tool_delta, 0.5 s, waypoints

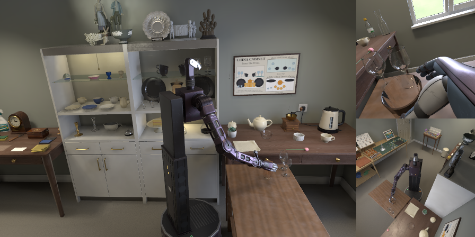R 611 990 1582, 35 58 74, 90 0 -43, 81, tips 13 -13 102, 18 91 103, 4 91 104, -11 92 101, -23 89 85. Base. Camera 1790, -2 35 94, 100 6 0

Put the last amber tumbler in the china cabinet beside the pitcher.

R500499529500500500497t500504501i500493502m500491501r500489501l500496503 B500499500
